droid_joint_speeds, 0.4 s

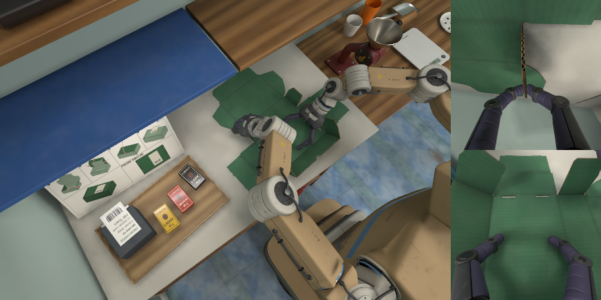R joints 98 10 -100 66 -48 27 156, 486 20 867, -1 62 -78, 100 3 0, 76, tips 0 -46 146, 0 46 146. L joints 112 10 -120 72 -51 -8 74, 635 150 900, 62 -4 -78, -11 98 -14, 0, tips 0 6 145, 0 -7 146. Torso joints 398. Base. Camera 249 485 1874, 31 -22 -93, -57 -82 0

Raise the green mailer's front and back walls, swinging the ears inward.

[0.01, 0.00, 0.00, 0.00, 0.00, 0.00, 0.00, 0.38, 0.000, 0.000, 0.000, 0.000, 0.000, 0.000, 0.09, 0.03, -0.06, 0.22, -0.01, -0.01, 0.16, 1.00, 0.000, 0.000, 0.000, 0.000, 0.000, 0.000, -0.002, 0.000, 0.000, 0.000]
